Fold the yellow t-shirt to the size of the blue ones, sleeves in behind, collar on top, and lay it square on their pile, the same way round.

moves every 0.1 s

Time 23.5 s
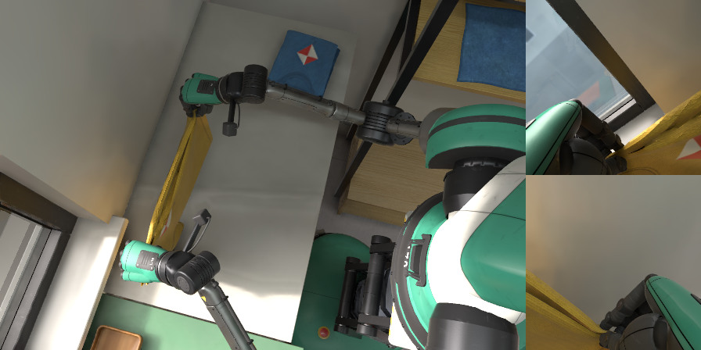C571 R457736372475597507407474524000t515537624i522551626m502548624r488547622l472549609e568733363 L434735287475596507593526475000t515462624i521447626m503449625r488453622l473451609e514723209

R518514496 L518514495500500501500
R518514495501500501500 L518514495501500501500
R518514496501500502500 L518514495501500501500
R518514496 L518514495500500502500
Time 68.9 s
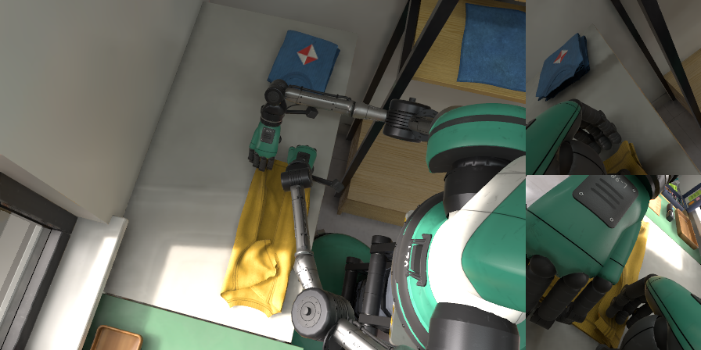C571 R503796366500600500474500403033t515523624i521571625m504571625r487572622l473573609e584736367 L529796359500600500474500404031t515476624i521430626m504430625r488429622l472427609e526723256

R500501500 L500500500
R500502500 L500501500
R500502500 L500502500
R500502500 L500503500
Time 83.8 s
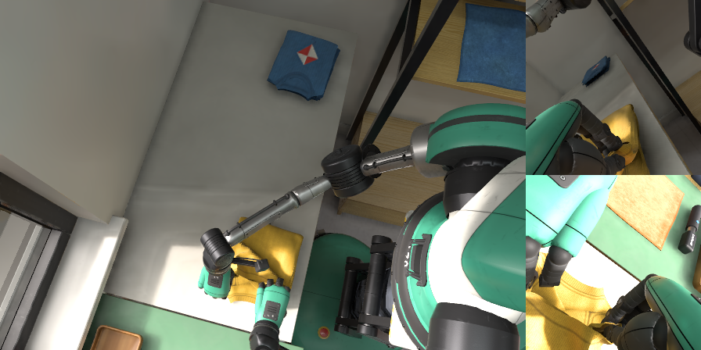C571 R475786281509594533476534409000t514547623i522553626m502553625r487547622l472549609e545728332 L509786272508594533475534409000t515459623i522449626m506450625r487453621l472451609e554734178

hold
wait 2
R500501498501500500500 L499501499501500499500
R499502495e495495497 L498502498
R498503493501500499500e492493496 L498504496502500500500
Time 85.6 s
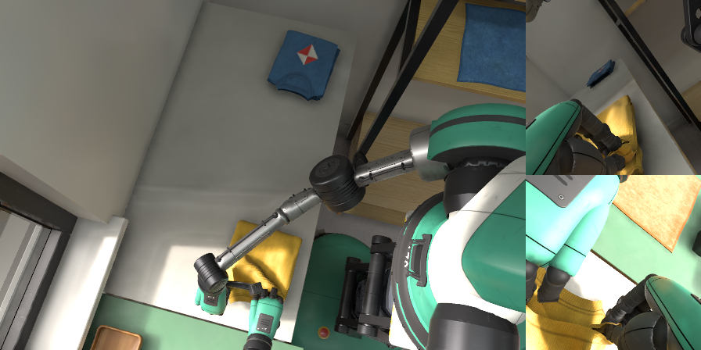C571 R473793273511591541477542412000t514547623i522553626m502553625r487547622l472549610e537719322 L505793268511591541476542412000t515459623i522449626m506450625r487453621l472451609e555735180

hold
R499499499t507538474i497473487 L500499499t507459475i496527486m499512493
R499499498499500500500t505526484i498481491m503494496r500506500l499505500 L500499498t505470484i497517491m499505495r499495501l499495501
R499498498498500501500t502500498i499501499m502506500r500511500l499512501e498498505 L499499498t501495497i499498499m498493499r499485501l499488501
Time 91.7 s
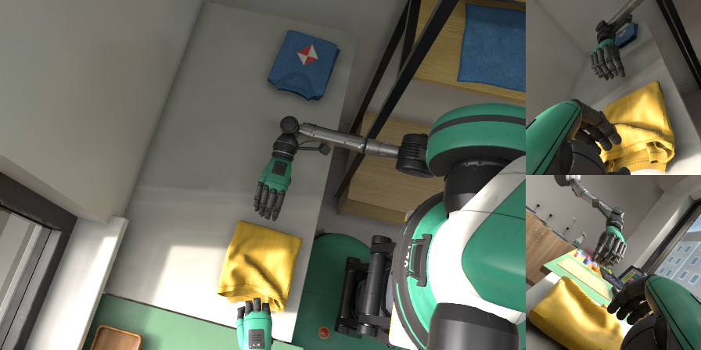C571 R506783323483577438480436426045t515517624i521577625m504577625r488578622l472579609e592746347 L497771255500598522504522403028t515475624i521432626m504432625r488431622l473430610e555721164

R499504497 L489492496498484500500
R499504496 L489493496498484500500
R499504496 L489493496498483500500
R499504496500501499500 L490494496498483500500
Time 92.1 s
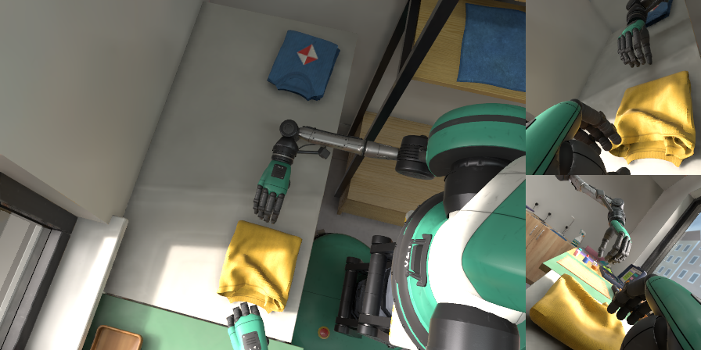C571 R505785321482577438479436426045t515517624i521577625m504577625r488578622l472579609e592746347 L491768253495598518529519406028t515475624i521432626m504432625r488431622l473430610e557719162

R499505496 L489495496498483500500
R500505496 L489495496499482499500
R499504496 L489495496499482499500
R499505496500501500500 L490496496499482500500
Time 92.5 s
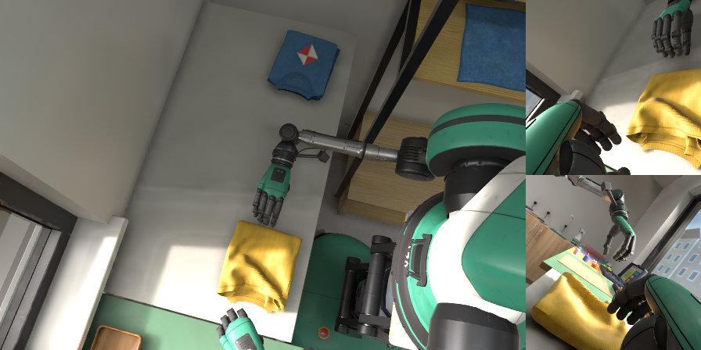C571 R505787320482577438478436427045t515517624i521577625m504577625r488578622l472579609e592746345 L487766251492599515553517417028t515475624i521432626m504432625r488431622l473430610e560721163

R499505497 L489496496499482500500
R500505497 L489496496499483499500
R499504496 L489496496500483500500
R499504496 L490496496500483500500
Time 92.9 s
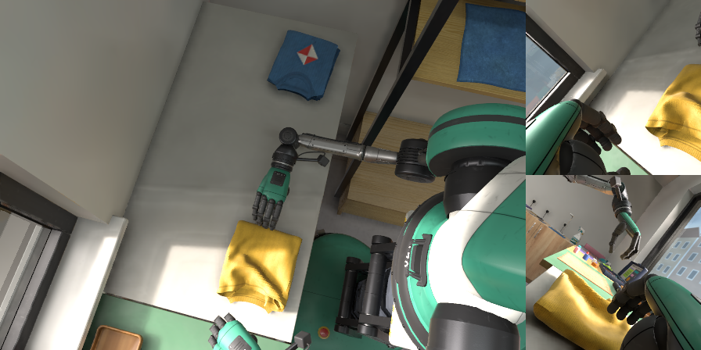C571 R504789318482577438477436427045t515517624i521577625m504577625r488578622l472579609e591747344 L481765249489599512573516434028t515475624i521432626m504432625r488431622l473430610e564728169

R499504497 L491497496499484500500
R499504497 L491497497499484500500
R499503497 L491498497499485500500
R499503497500501500500e501500503 L491498497499486500500
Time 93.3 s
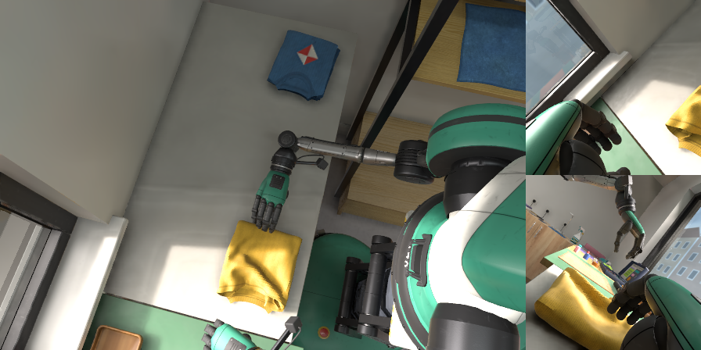C571 R504791317482577438477436427045t515517624i521577625m504577625r488578622l472579609e591747344 L477763248487599508587515453028t515475624i521432626m504432625r488431622l473430610e567734176

R499503497e502499506 L492499497499487499500
R500503498e501499505 L493499498499488499500
R499503498e500499502 L494499498499490500500
L495500498500491500500
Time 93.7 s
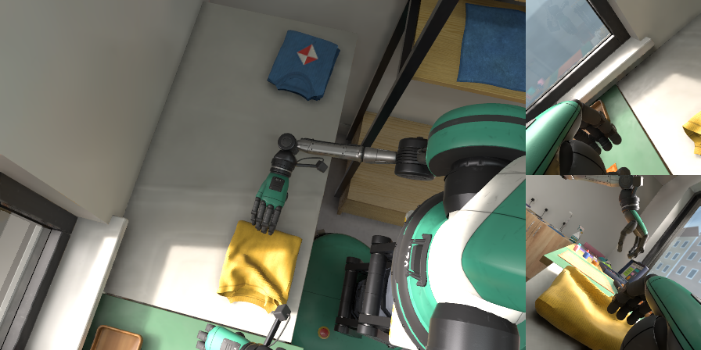C571 R504793315481577438477436427045t515517624i521577625m504577625r488578622l472579609e591746346 L474763246487599505594514470028t515475624i521432626m504432625r488431622l473430610e566739183

R500501499
hold
L500499500499500500500
hold
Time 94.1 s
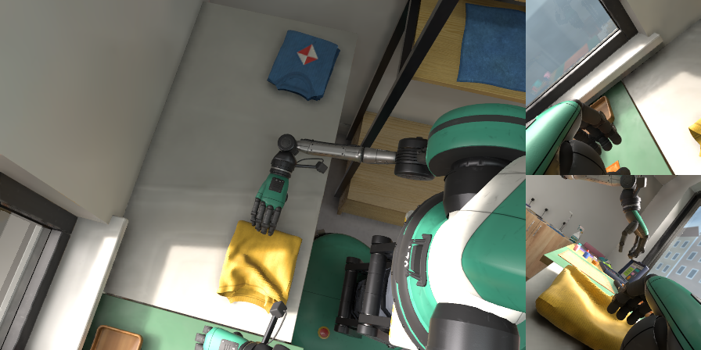C571 R503793315481577438477436427045t515517624i521577625m504577625r488578622l472579609e591746346 L473763246487599504596514474028t515475624i521432626m504432625r488431622l473430610e566740184

hold
hold
R500501500
R500503500
R500503500
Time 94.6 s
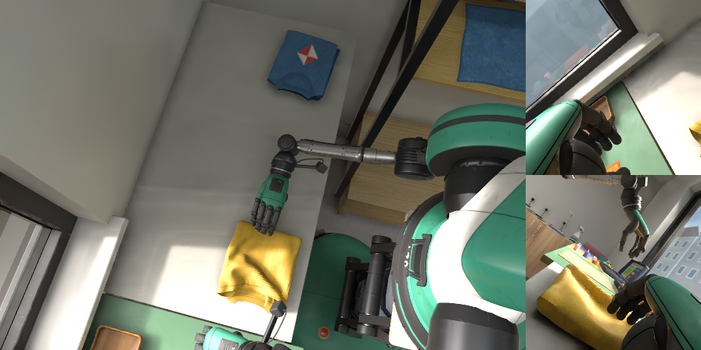C571 R503794315481577438477436427045t515517624i521577625m504577625r488578622l472579609e591746345 L473763246487599504596514474028t515475624i521432626m504432625r488431622l473430610e566740185

R500503500
R500503499
R500503499
R500503500
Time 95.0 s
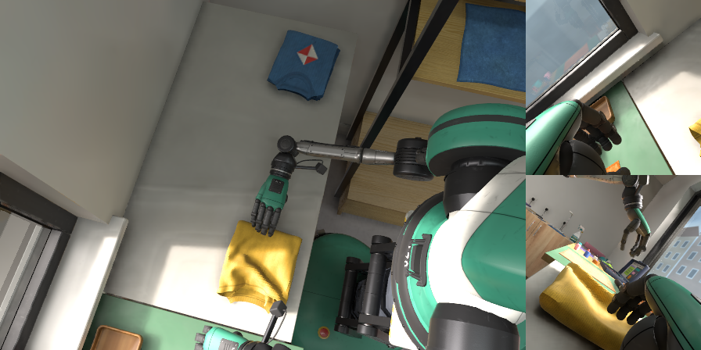C571 R503795315481576438477436427045t515517624i521577625m504577625r488578622l472579609e590746345 L473763246487599504596514474028t515475624i521432626m504432625r488431622l473430610e566740185

R500503500
R500500500
hold
Rt500498500
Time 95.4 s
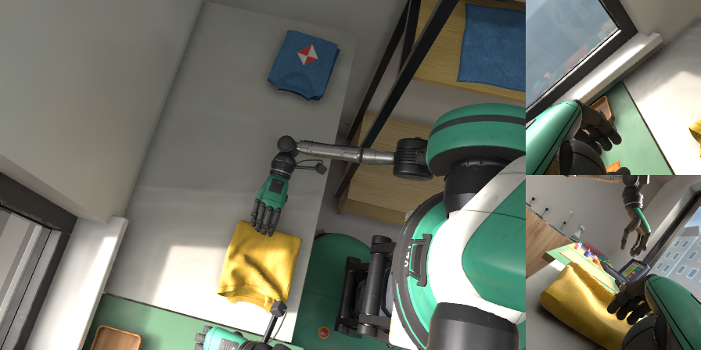C571 R503795315481577438477436427044t515518624i521577625m504577625r488578622l472579609e590746345 L473763246487599504596514474028t515475624i521432626m504432625r488431622l473430610e566740185

hold
Rt500498500
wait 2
R500499499t500498501
R499499497t500497501
R499500496
R498500495
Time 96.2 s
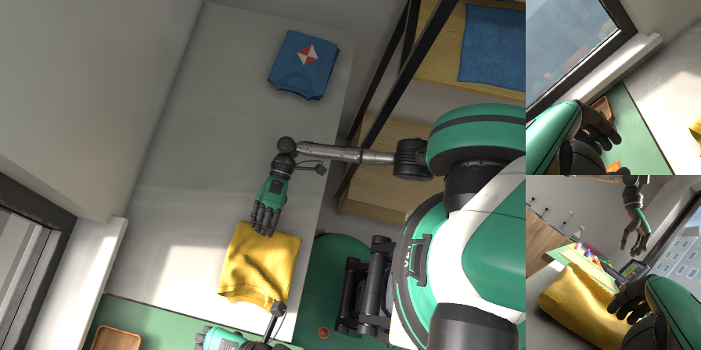C571 R503795314481577439477436427046t515516625i521577625m504577625r488578622l472579609e590746345 L473763246487599504596514474028t515475624i521432626m504432625r488431622l473430610e566740185

R498500494
R498500494500500501500
R498500494
R498500494t499499500
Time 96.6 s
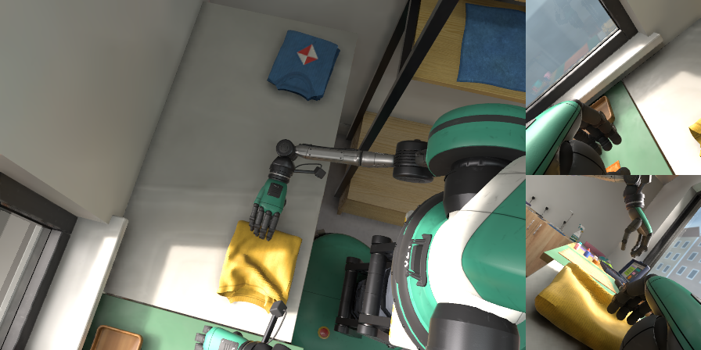C571 R502795312481577439477436427046t515516625i521577625m504577625r488578622l472579609e590747344 L473763246487599504596514474028t515475624i521432626m504432625r488431622l473430610e566740185

R498500495
R499500497t500499499e501499503
R499500498t500500499e501499504
hold
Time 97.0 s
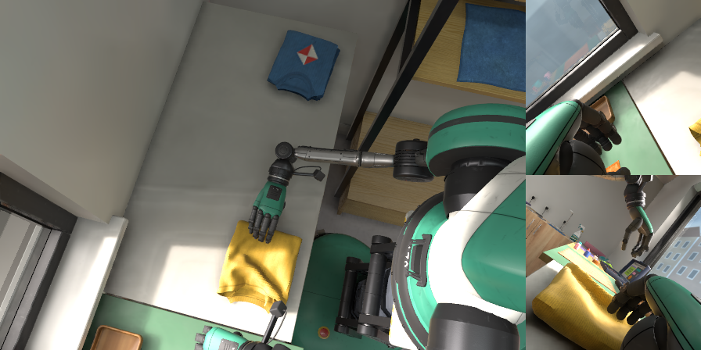C571 R502795310481577439477436427046t515516624i521577625m504577625r488578622l472579609e590747344 L473763246487599504596514474028t515475624i521432626m504432625r488431622l473430610e566740185

hold
R500500499t500501500i500498500m500498500r500498500l501497500
Rt500505500i500495500m500495500r500495500l501494500
R500501499m500495500r500495500l500494500
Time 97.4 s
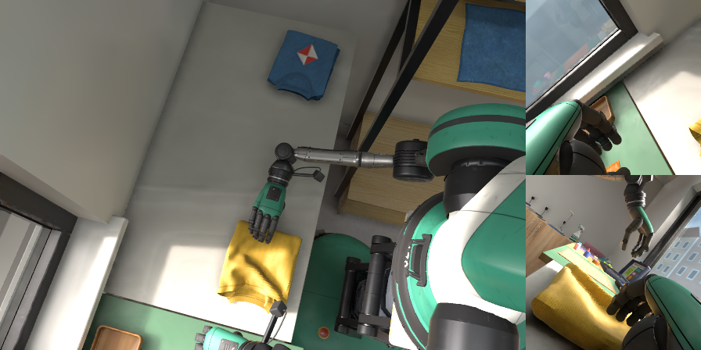C571 R502795310481576439477436427040t515519624i521574625m504574625r488574622l473575609e589747344 L473763246487599504596514474028t515475624i521432626m504432625r488431622l473430610e566740185

R499501499i500495500m500495500r500494500l500495500
Rt500503500i500495500m500495500r500494500l500495500
R500500499t500503500i500495500m500495500r500494500l500495500
R500501500t500503500i500495500m500495500r500494500l500495500
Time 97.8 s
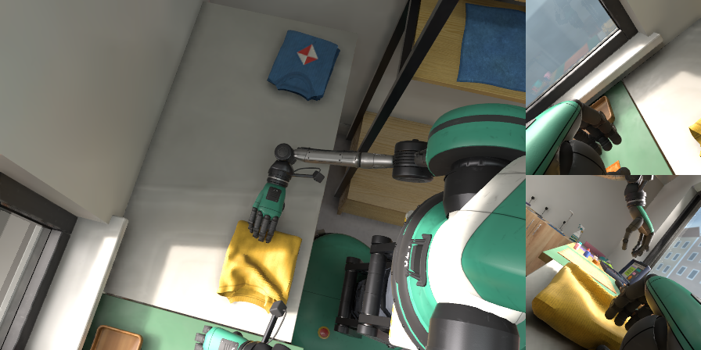C571 R501795309481576439477436427030t515522624i521567625m504568625r488567622l472568609e589747344 L473763246487599504596514474028t515475624i521432626m504432625r488431622l473430610e566740184

R500502500t500504500i500495500m500495500r500494500l500495500
R500502501i500495500m500495500r500494500l500495500
R501501501t500504500i500495500m500495500r500494500l500495500
R501501502t500504500i500495500m500495500r500494500l500495500
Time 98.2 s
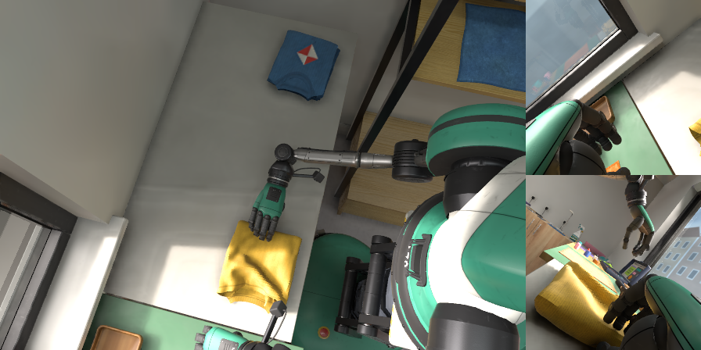C571 R502796310481576438478436427020t515527624i521561625m504561626r488559622l472562609e589747344 L473763246487599504596514474028t515475624i521432626m504432625r488431622l473430610e566740184

R500502502t500504500i500495500m500495500r500494499l500495500
Rt500504500i500495500m500495500r500494499l500495500
R500501501t500505500i500494500m500495500r500495500l500495500
R501501501t500505500i500494500m500494500r500495500l500495500
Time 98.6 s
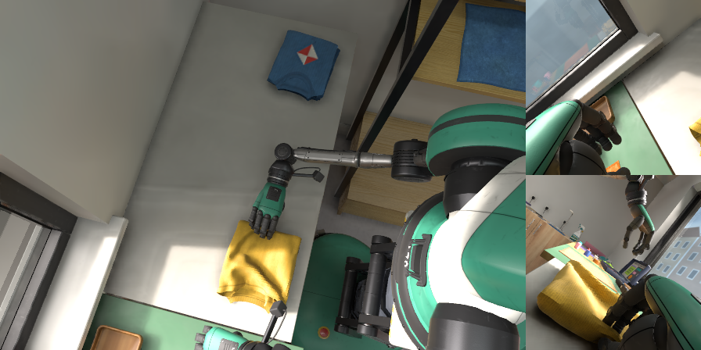C571 R502797310481576438478436427008t515532624i521555626m504555626r488552622l472555609e588746344 L473763246487599504596514474028t515475624i521432626m504432625r488431622l473430610e566740185

R501501502t500505500i500494499m500494499r500495500l500495500
R501501502t500505500i500494499m500494500r500495500l501495500
Rt500506500i500494499m500494500l501496500
R500500501t500507500
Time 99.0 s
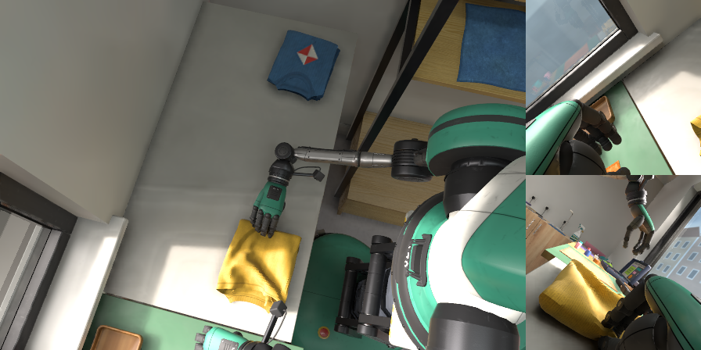C571 R502797311481576438478436427002t515533625i522551626m504550627r488548622l473550609e589746344 L473763246487599504596514474028t515475624i521432626m504432625r488431622l473430610e566740184

Rt501513496i499493497m500496497
Rt503531487i498483493m501490494
Rt506545475i496475487m501485491
Rt506547471i497471484m501484491
hold
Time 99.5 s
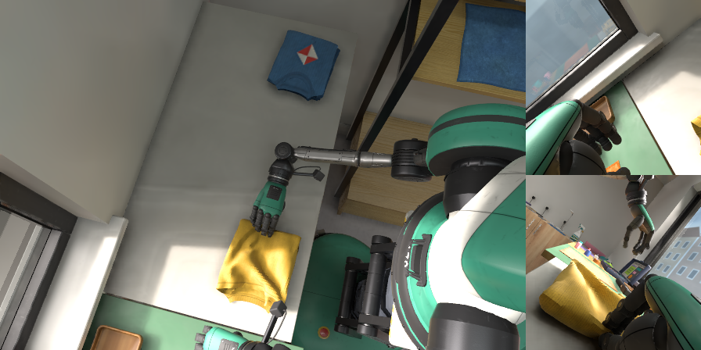C571 R502797311481576439478436427000t516536625i521550626m505549626r488547622l473549609e588746345 L473763246487599504596514474028t515475624i521432626m504432625r488431622l473430610e566740185

hold
R500496499501501500500i496472485
R500491497502501499500
R499488497502500499500
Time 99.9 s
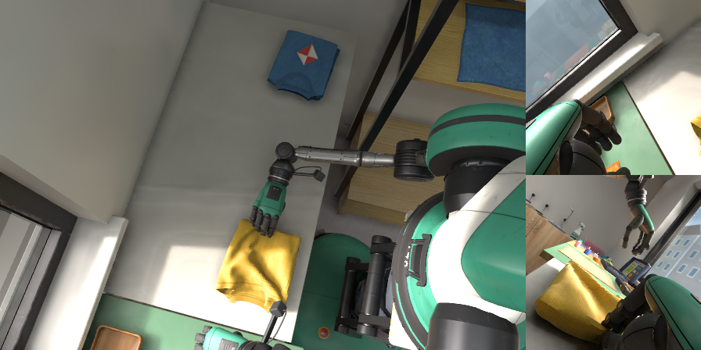C571 R502795310481578440476437426000t516536625i521550626m504549626r488547622l473549609e590747344 L473763246487599504596514474028t515475624i521432626m504432625r488431622l473430610e566740185

R499487497502500499500
R499486497
R499485496502500500500
R498484496503500499500
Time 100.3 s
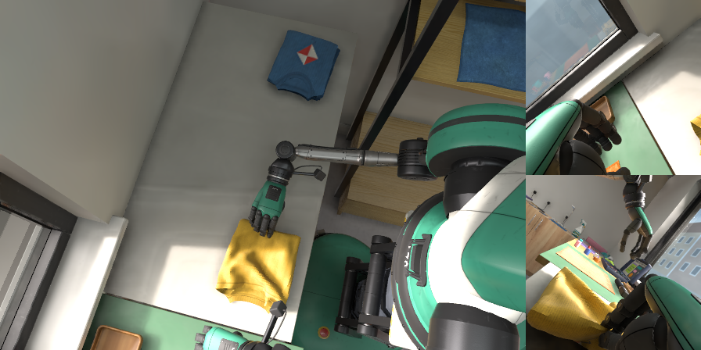C571 R501789309481580443476440424000t516536625i521550626m504549626r488547622l473549609e592747345 L473763246487599504596514474028t515475624i521432626m504432625r488431622l473430610e566740185

R498484495503500499500
R498483494503500499500
R498482493504501499500
R498482493505501498500
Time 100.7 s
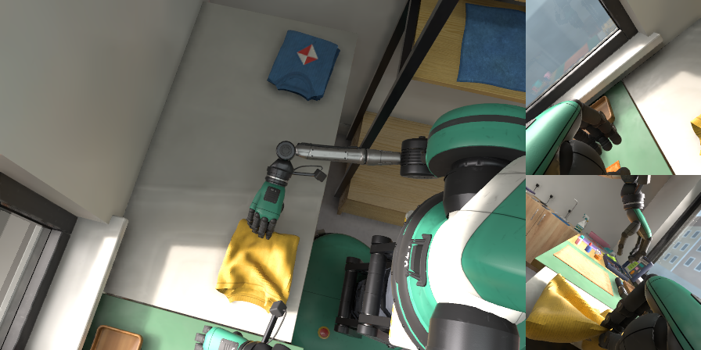C571 R500781307482583448474445421000t516536625i521550626m504549626r488547622l473549609e594746346 L473763246487599504596514474028t515475624i521432626m504432625r488431622l473430610e566740185

R498481492505500498500
R497480492505500498500
R497480492505500498500
R496480492505500498500
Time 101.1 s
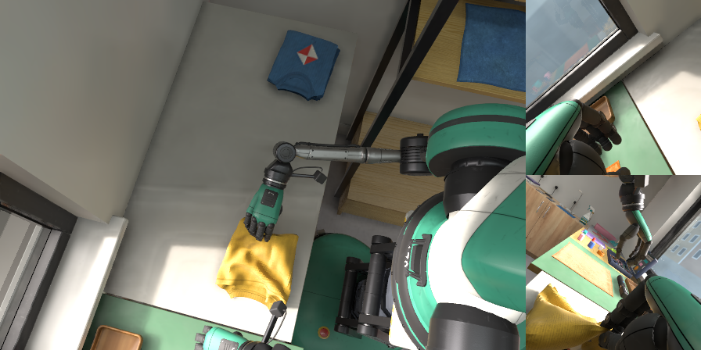C571 R499773304485588455472452417000t516536625i521550626m504549626r488547622l473549609e593746347 L473763246487599504596514474028t515475624i521432626m504432625r488431622l473430610e566740184

R496480492505500499500
R496479495505501499500
R497479496505501498500
R497479497505501498500
